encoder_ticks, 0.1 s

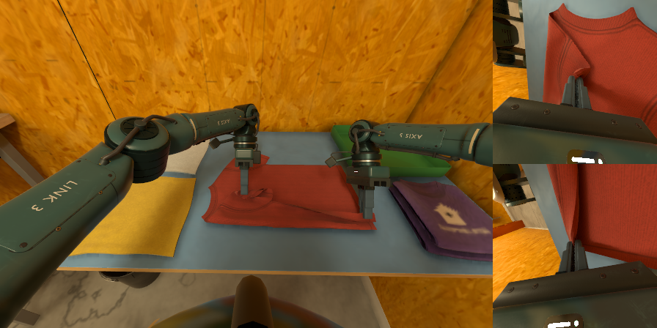R joints 96 40 -120 72 -58 104 -63, 412 -298 831, -67 0 -74, 74 -1 -67, 3. L joints 88 -6 -112 32 -52 104 -53, 486 16 831, -56 -1 -83, 83 0 -56, 3. Torso joints 310. Base. Camera 114 2 1247, 76 2 -65, 2 -100 0
3139,2499,681,2872,1393,3233,1337,3,3049,1977,770,2413,1460,3231,1442,3,310,0,0,2048

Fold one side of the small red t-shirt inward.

3138,2500,681,2873,1392,3233,1337,0,3047,1983,772,2429,1464,3230,1450,2,310,0,0,2048
